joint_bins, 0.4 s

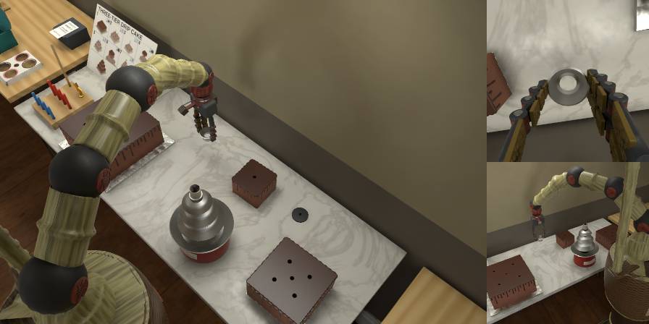R joints -32 52 22 57 0 48 32, 669 406 166, 1 1 -100, 0 100 1, 54. Torso joints 399. Base. Camera 145 -493 1356, 36 48 -80, 78 -62 -2

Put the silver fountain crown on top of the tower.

133 77 140 171 128 125 123 88 128 128 128 128
